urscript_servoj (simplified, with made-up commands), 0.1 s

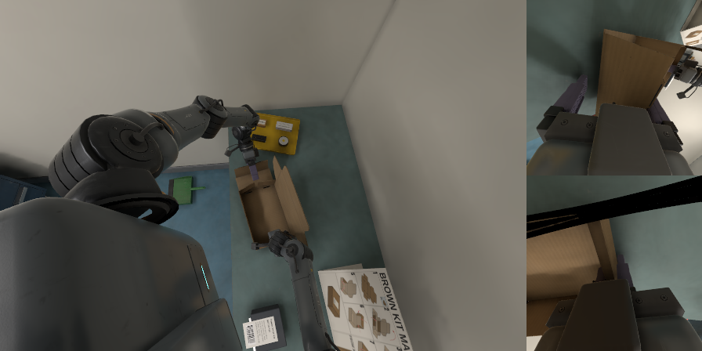R joints 28 1 -87 63 -44 -48 131, 257 87 824, 2 10 -100, -10 -99 -10, 13. L joints 31 42 -76 27 -65 47 54, 291 407 857, -7 -72 -69, -7 -69 72, 94. Torso joints 672. Base. Head 66 69. Camera 183 51 1779, 15 33 -93, 91 -41 0
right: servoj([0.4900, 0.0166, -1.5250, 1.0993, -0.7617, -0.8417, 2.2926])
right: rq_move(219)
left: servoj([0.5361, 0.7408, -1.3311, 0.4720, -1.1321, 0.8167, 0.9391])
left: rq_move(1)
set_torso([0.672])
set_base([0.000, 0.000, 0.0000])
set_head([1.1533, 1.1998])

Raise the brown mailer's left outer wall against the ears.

right: servoj([0.4890, 0.0154, -1.5328, 1.0850, -0.7419, -0.8198, 2.2786])
right: rq_move(253)
left: servoj([0.4629, 0.7680, -1.1419, 0.5689, -1.1728, 0.6639, 0.9283])
set_head([1.1512, 1.1998])
